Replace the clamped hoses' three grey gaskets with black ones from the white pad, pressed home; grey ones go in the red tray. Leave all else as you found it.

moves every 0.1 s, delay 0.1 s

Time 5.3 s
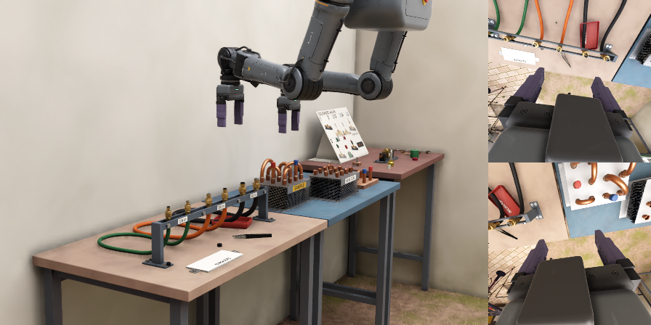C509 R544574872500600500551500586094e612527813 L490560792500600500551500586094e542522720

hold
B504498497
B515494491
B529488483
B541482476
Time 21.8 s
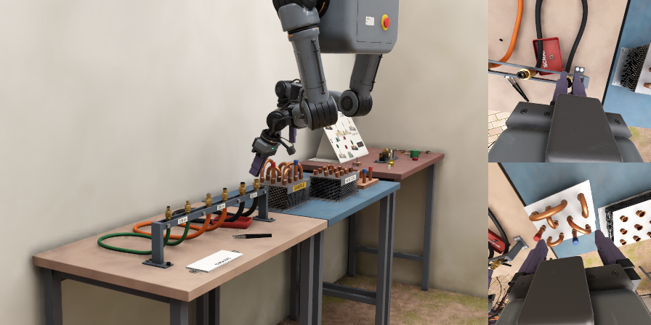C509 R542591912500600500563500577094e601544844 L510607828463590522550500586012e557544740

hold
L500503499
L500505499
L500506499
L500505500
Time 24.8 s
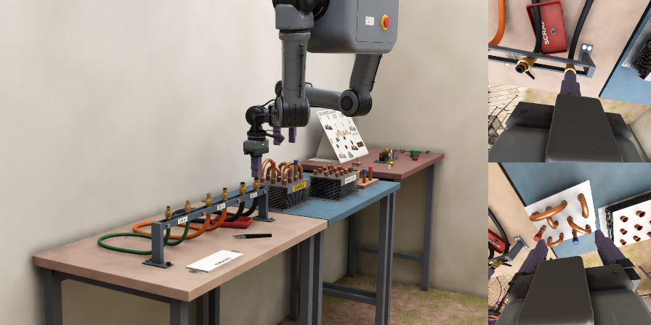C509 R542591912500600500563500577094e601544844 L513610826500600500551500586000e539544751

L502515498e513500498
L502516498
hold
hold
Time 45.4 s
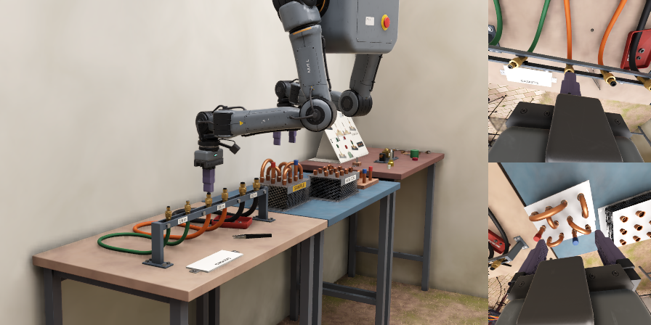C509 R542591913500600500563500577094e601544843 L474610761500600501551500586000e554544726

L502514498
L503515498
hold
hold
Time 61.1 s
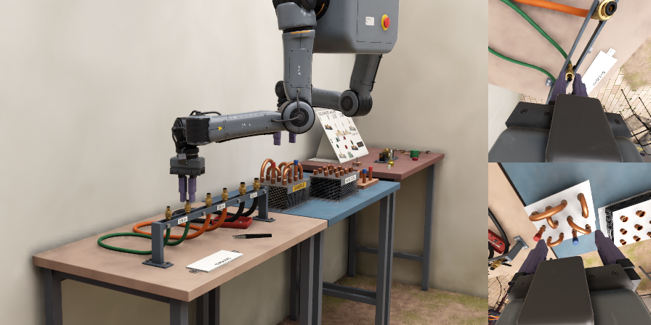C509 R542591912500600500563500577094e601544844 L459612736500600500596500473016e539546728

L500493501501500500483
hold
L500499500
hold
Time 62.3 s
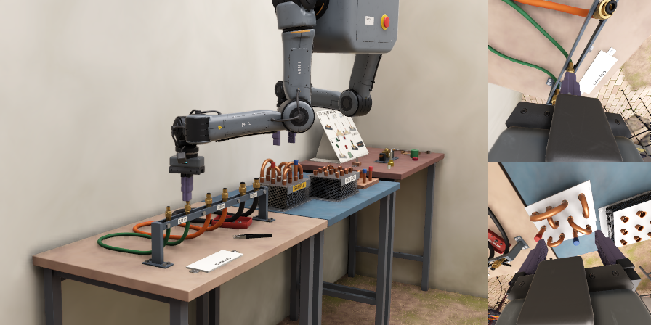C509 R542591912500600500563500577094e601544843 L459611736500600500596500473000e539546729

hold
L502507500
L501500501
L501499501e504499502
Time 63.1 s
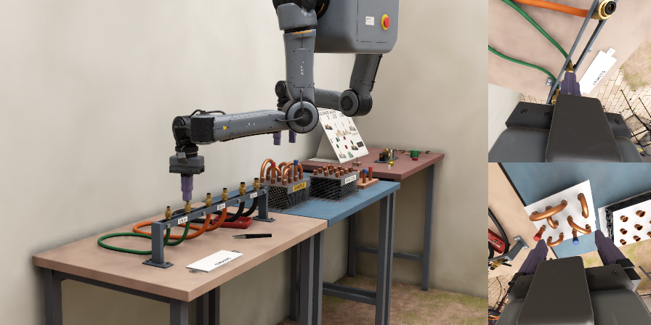C509 R542591912500600500563500577094e601544844 L459611736500600501596500473000e542546732

Le510500500
hold
Le509499499
hold
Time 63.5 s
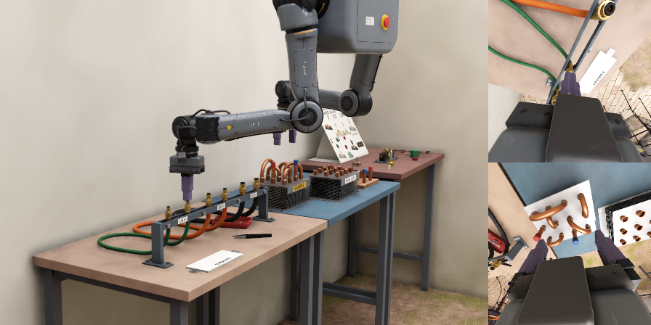C509 R542591912500600500563500577094e601544844 L459611736500600501596500473000e545546732

Le507499498
hold
hold
hold
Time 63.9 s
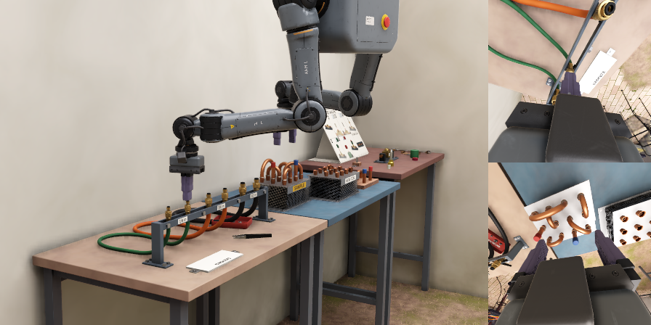C509 R542591912500600500563500577094e601544843 L459611736500600500596500473000e548545732

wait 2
L500499500500500500540
L500494500500500500540e500501496
L502486499500500500540e502500493
L509474496500500500540e507499489
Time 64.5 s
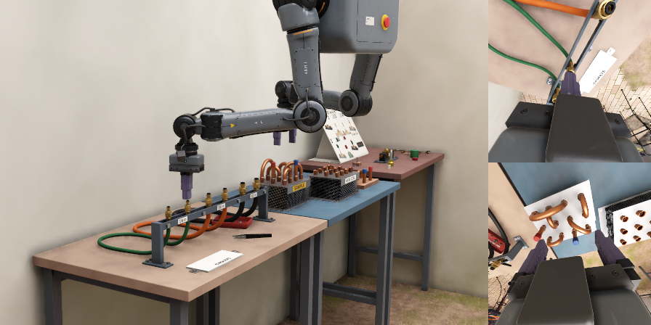C509 R542591912500600500563500577094e601544843 L459609736500600500596500473004e549546732

L514467492500500500535
L519467487
L522471487
L517480490
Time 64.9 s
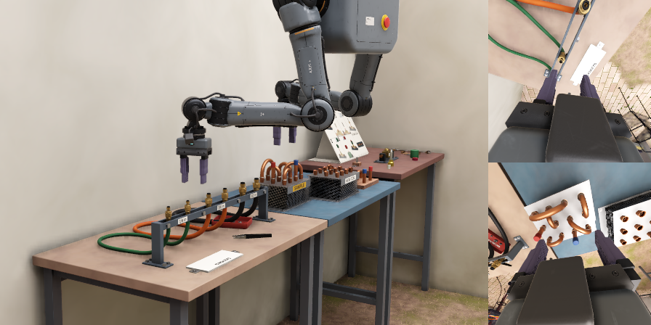C509 R542591912500600500563500577094e601544844 L466595732500600501596500473047e554544728

L510489494
L504495497
hold
hold
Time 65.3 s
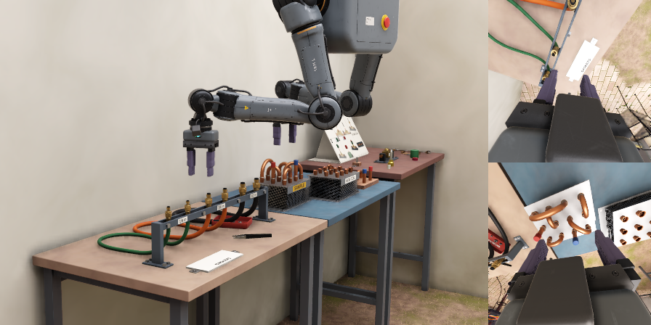C509 R542591912500600500563500577094e601544844 L470591730500600501596500473047e559543727

L500500500
hold
hold
hold
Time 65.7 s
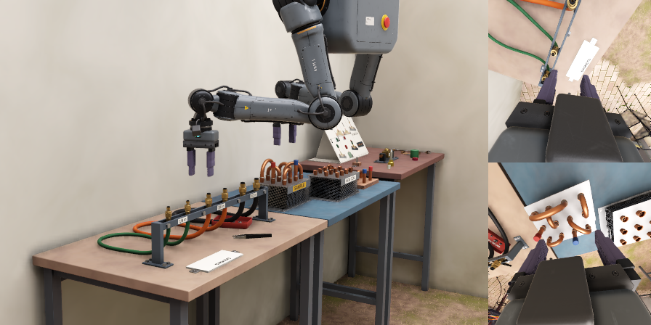C509 R542591912500600500563500577094e601544844 L470591730500600500596500473047e559543727

hold
hold
hold
hold
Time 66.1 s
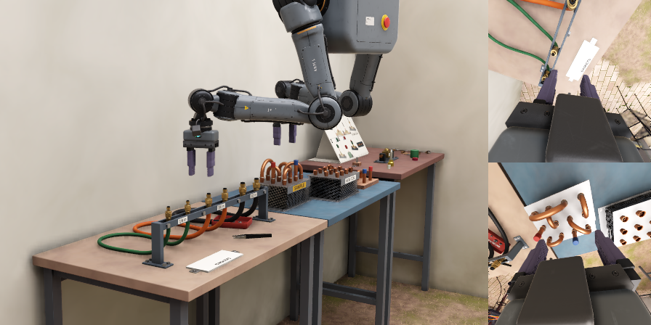C509 R542591912500600500563500577094e601544844 L470591730500600500596500473047e559543727

done
